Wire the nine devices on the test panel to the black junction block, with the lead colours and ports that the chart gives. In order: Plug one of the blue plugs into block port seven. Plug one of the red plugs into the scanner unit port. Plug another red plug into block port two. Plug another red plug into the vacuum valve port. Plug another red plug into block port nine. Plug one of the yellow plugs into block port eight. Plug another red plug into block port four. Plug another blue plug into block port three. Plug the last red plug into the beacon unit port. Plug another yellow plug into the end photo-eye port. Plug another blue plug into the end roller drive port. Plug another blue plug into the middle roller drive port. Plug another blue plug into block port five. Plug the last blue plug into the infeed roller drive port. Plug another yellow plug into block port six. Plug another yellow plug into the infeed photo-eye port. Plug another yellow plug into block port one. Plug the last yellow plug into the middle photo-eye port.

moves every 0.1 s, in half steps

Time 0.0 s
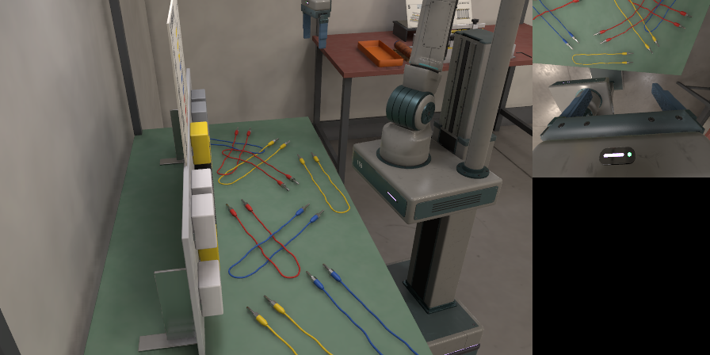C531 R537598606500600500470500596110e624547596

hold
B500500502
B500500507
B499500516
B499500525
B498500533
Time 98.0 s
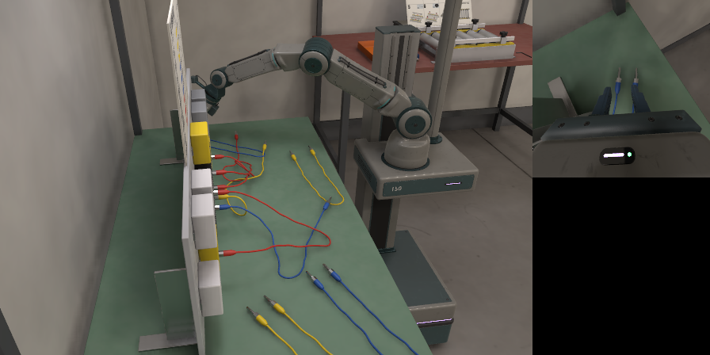C531 R429687659446582516529500596035e539615617

R483510493
hold
hold
hold
R500500500
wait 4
R501498502
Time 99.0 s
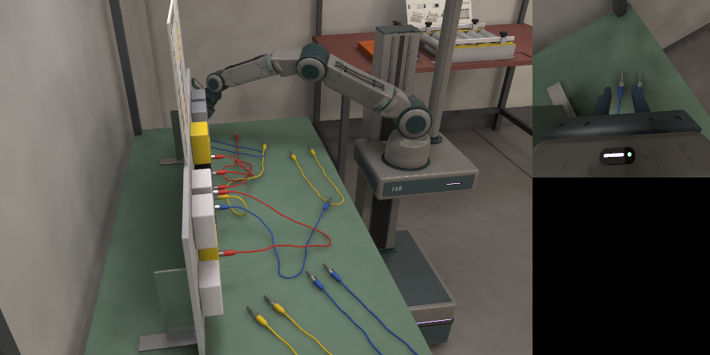C531 R426690658445582518531500595035e537617616

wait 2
R500500500
hold
R498504501
R490520500500494500500
R483538500500486500500
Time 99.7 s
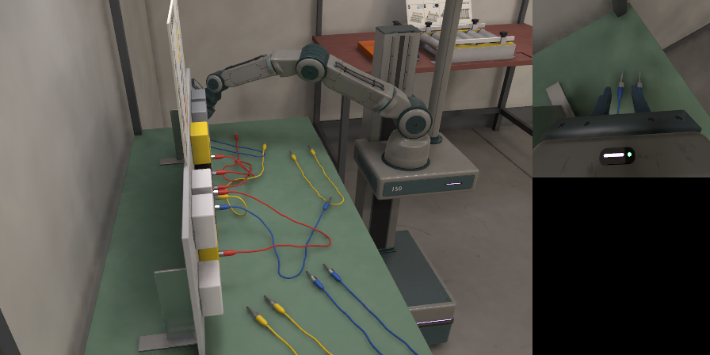C531 R425690658445582518530500595035e537618617

R481552501500484500500
R486556501500488500500
R492546499
R497532500
R500518500
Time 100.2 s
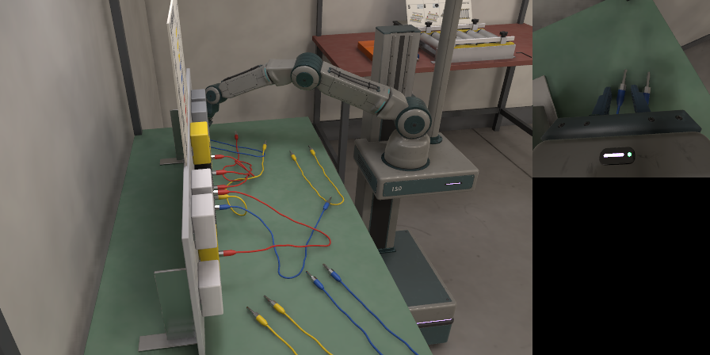C531 R422703658444582512521500598035e533626622

R500512500
R500508500
hold
hold
R500508500499500498465
hold
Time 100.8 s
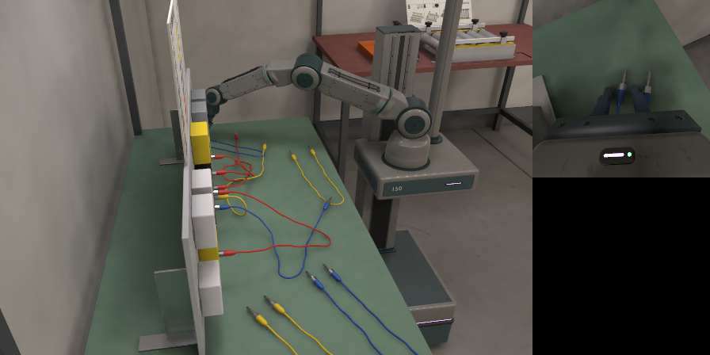C531 R422704658444582513521499598034e533627622

hold
hold
hold
hold
R514486492497498500500
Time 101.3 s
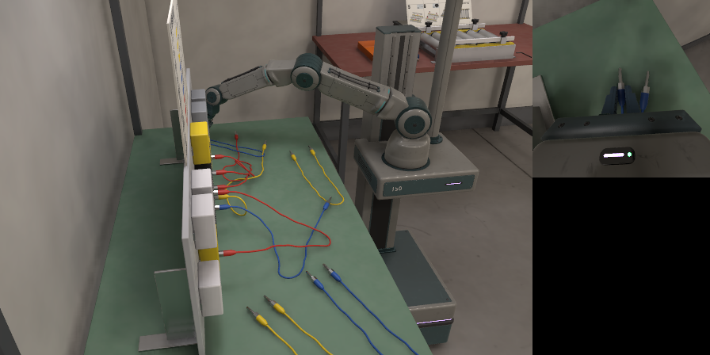C531 R422704659444582513521499598013e533627622

R535462490497496500500
R565438485500494500500
R590434474499492498500
R602438461499492498500
R604444450500492497500
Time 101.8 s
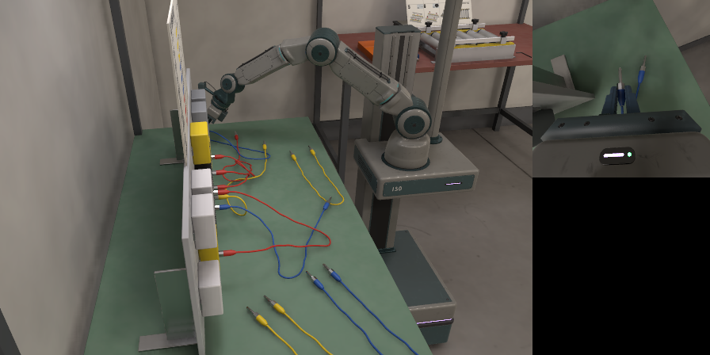C531 R439691653443582509516501599013e547603621

R601450435500490497500
R594454425499490498500
R584458415499490498500
R577460408500492497500
R568462399500492497500
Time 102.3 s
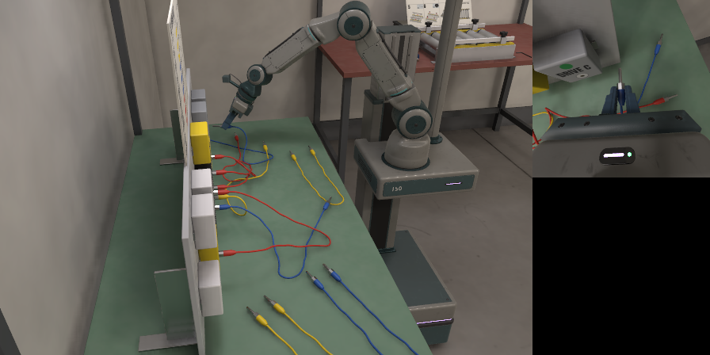C531 R460679635443582504508501600013e569583612

R562462391499492498500
R552464388499492498500
R546466386499492498500
R539470383499492498500
R532470381500492500500
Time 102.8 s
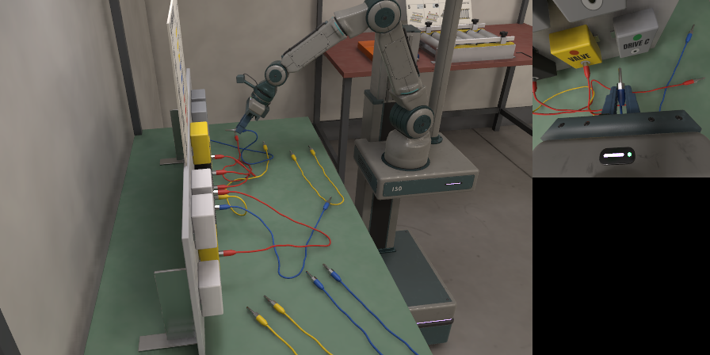C531 R475669603444583499500501600013e585576599

R524472379502492499500
R517476377502492499500
R511478376500494500500
R509482375499494498500
R504484376499494498500
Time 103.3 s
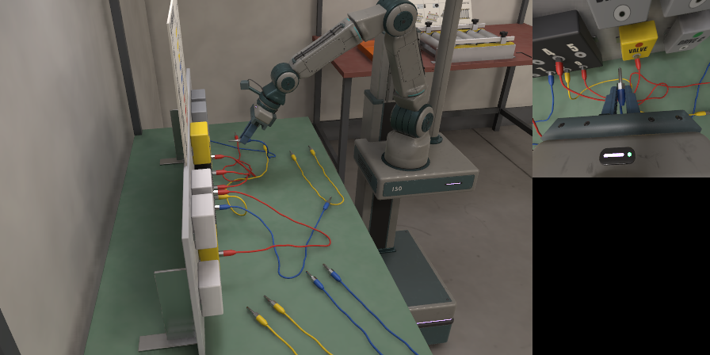C531 R479663573444583497495500600013e591576587

R499488375500494500500
R493494374498494501500
R489502375498494501500
R484514378500494500500
R481528388500494500500
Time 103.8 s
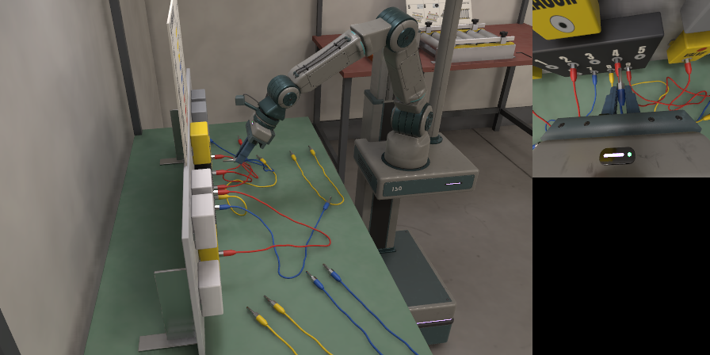C531 R477662537445583494489500599013e587583571

R483540421
R488544457498496501500
R494528482
hold
hold
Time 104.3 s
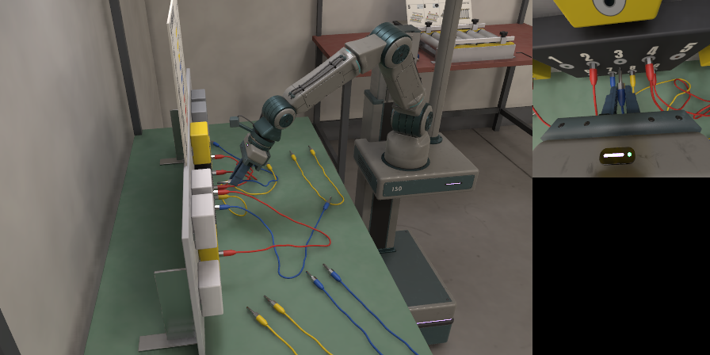C531 R474670525445583492486501599013e582590563

hold
hold
hold
hold
hold
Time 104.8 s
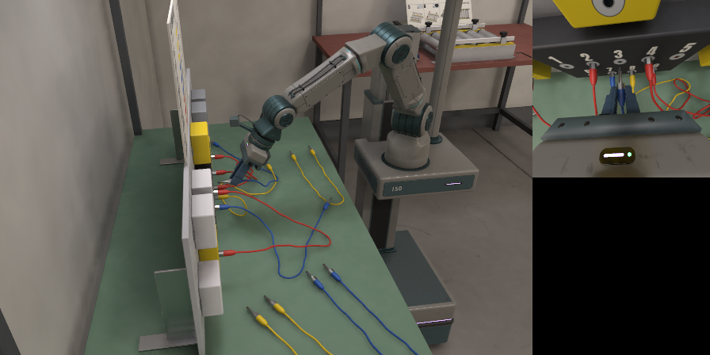C531 R474670525445583492486501599013e583589563

R498500501502502499500
R491500501502502496500
R484500499
R480500500500500497500
R476498498
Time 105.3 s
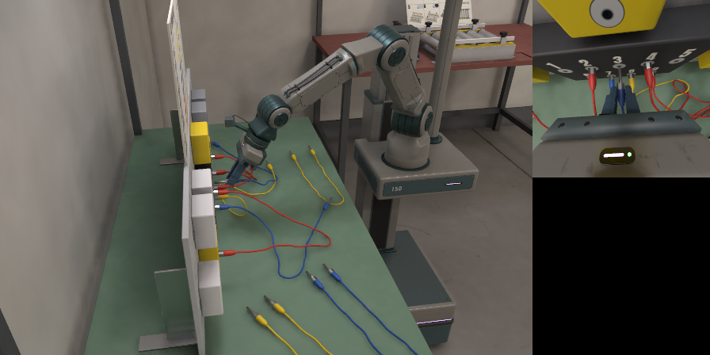C531 R472670525446584493487500599013e580591563

R473500497
R469500498
R469500498
R466500497
R466502497
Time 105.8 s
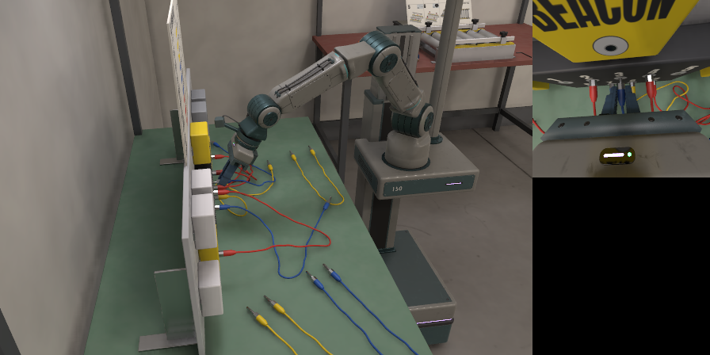C531 R466670524448585493487500599013e574595562

R464502499
R477500499
hold
hold
R492500503
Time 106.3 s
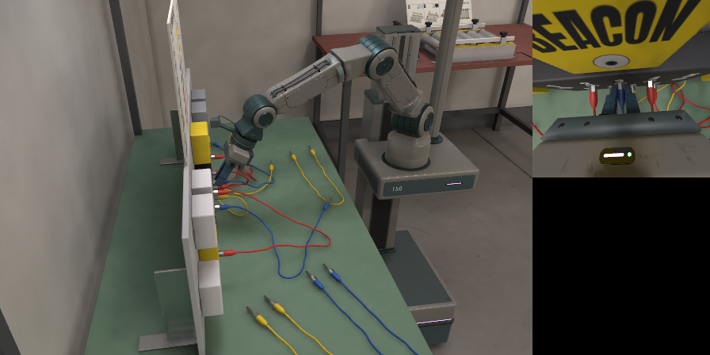C531 R464670524448585493487500599013e572597562

R502502503
R504500505
R504500505
R505500504
hold
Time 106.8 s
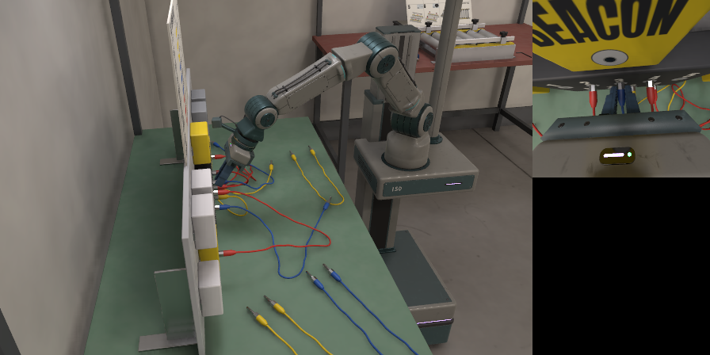C531 R464670524447584492486500599013e574595562

hold
hold
hold
hold
hold
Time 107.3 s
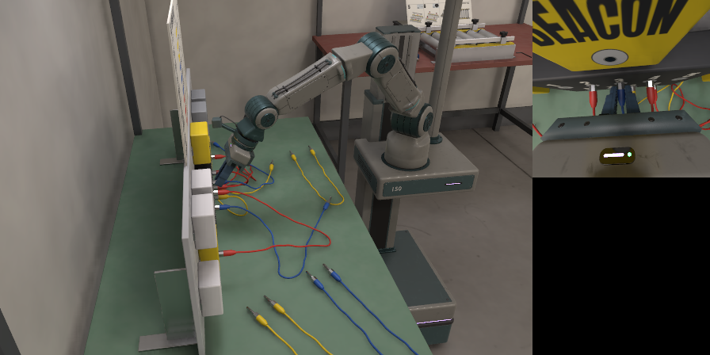C531 R464670524446584492486500599013e574595562

hold
hold
hold
hold
hold
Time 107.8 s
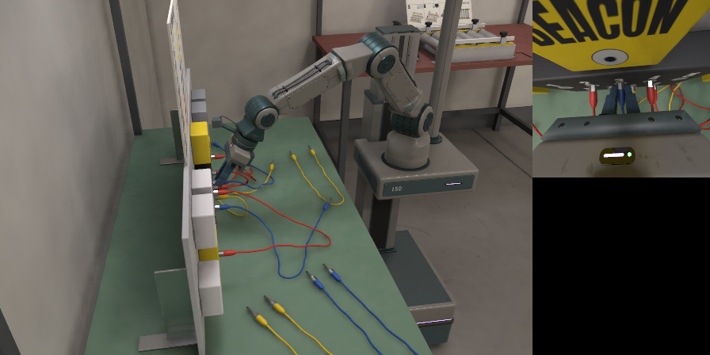C531 R464670524446584492486500599013e574595562

hold
hold
hold
R501498502500500500500
hold
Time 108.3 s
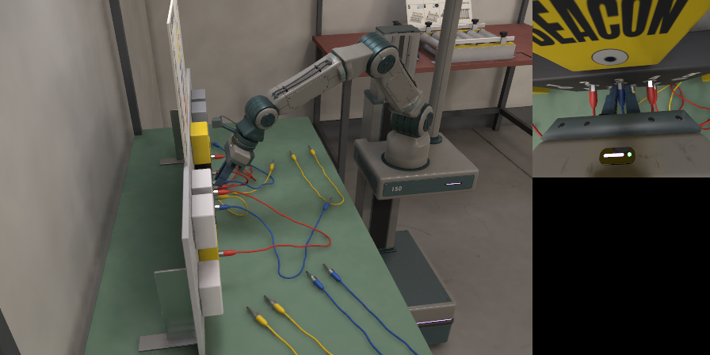C531 R464670524446584492486500599013e574595562

hold
hold
R501498502500500500518
hold
hold
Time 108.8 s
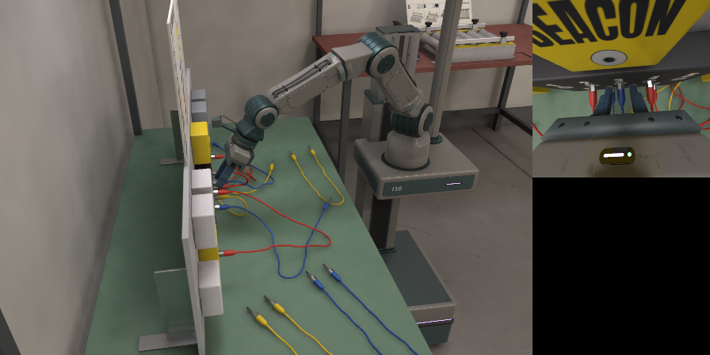C531 R464670524447584492486500599031e574595562

R502500499
R503498500
R518482512503506500500
R535464529503510500500
R543456563500518500500
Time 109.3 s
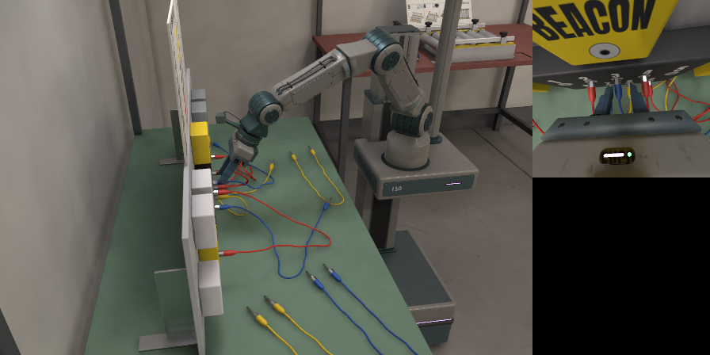C531 R467666527446584495490499599031e578592563

R533458600500528500500
R519472622500534500500
R511486628501536502500
R506498631501538502500
R506504631500536500500
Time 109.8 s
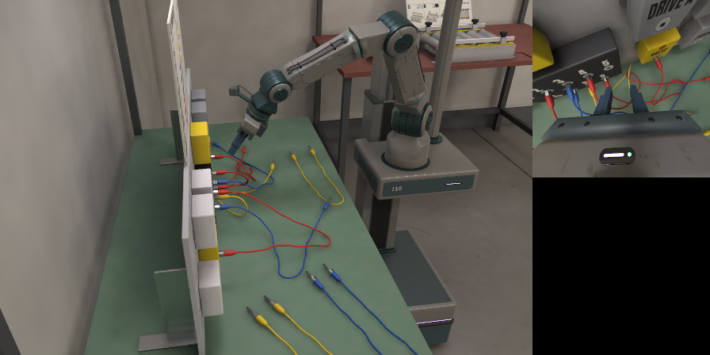C531 R473660554446583509516500599031e587583570

R508508630500536500500
R509510632502534499500
R514512628502532499500
R516516629500530500500
R521520628501528502500
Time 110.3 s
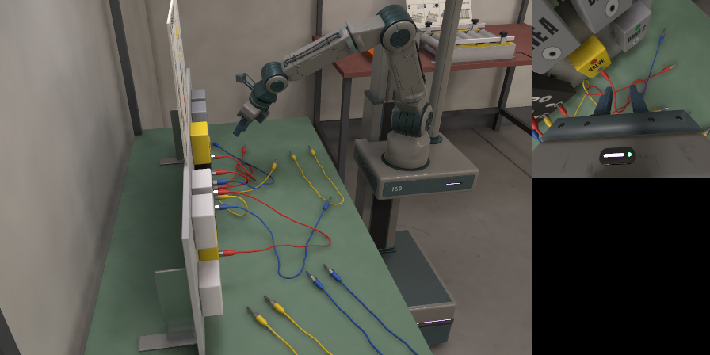C531 R477662592451583526547500588031e588581576

R521522625501526502500
R523526621500522500500
R524528616502516499500
R520526592502510499500
R513520562500506500500
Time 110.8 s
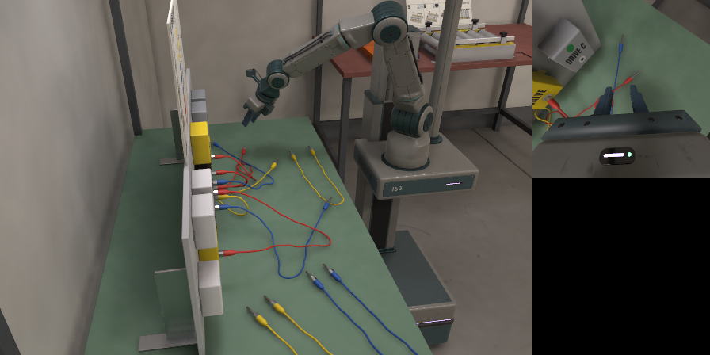C531 R483669622457583535562499578031e585580582

R506512533
hold
R500500500
R500500500
hold
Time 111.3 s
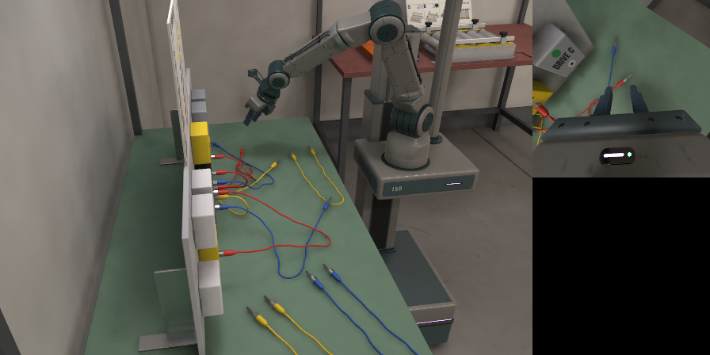C531 R484671627457583535563500578031e584580583

B503500500
B512500500
B525500500
B539500500
B550500501
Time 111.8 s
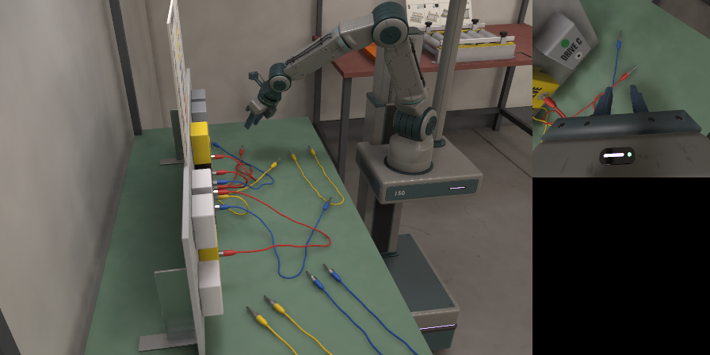C531 R484671620457583535563500578031e585580574

B558500501
B562500501
B564500501
B563500501
B559500500
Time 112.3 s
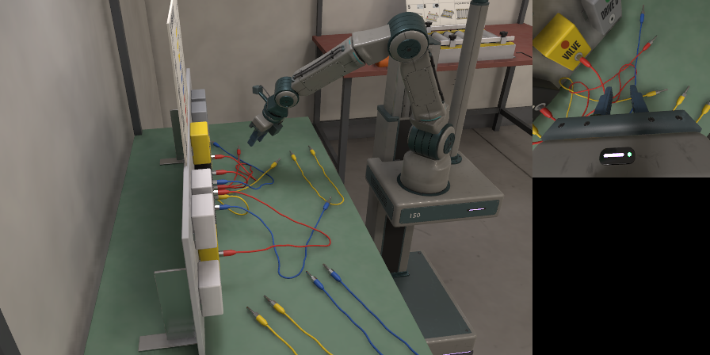C531 R489671585457583535563500578031e589580542

B551500500
B540500500
B528500500
B515500500
hold
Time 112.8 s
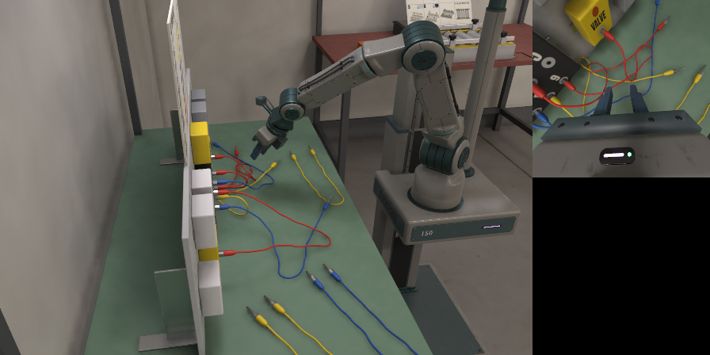C531 R491671566457583535563499578031e591580523

hold
hold
hold
hold
hold
